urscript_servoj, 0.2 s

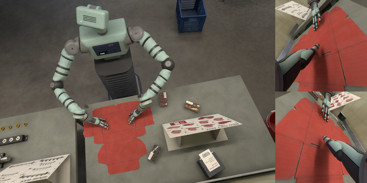R joints 48 48 -45 85 94 -66 -8, 539 -188 795, -3 -6 -100, 52 85 -7, 27, tips 46 87 63, 22 121 81, 3 132 82. L joints 70 50 -80 87 93 -43 4, 535 123 795, -4 5 -100, -54 84 7, 26, tips 47 -87 63, 22 -120 83, 3 -132 82. Torso joints 234. Base. Camera 971 171 2096, -44 -1 -90, 16 98 -9
servoj([0.8418, 0.8426, -0.7935, 1.4790, 1.6325, -1.1471, -0.1408]) # right
rq_move(169) # right
set_thumb([0.046, 0.087, 0.063]) # right
set_index([0.022, 0.121, 0.081]) # right
set_middle([0.003, 0.132, 0.082]) # right
servoj([1.2207, 0.8782, -1.3901, 1.5141, 1.6290, -0.7458, 0.0611]) # left
rq_move(173) # left
set_thumb([0.047, -0.087, 0.063]) # left
set_index([0.022, -0.120, 0.083]) # left
set_middle([0.003, -0.132, 0.082]) # left
set_torso([0.234])
set_base([0.000, 0.000, 0.0000])

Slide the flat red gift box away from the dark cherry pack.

servoj([0.8532, 0.8342, -0.8032, 1.4632, 1.6359, -1.1629, -0.1358]) # right
rq_move(177) # right
set_index([0.022, 0.119, 0.083]) # right
set_middle([0.004, 0.128, 0.087]) # right
servoj([1.2287, 0.8636, -1.3977, 1.4948, 1.6440, -0.7672, 0.0598]) # left
rq_move(179) # left
set_index([0.023, -0.121, 0.081]) # left
set_middle([0.004, -0.129, 0.086]) # left
set_base([0.000, 0.000, -0.0003])
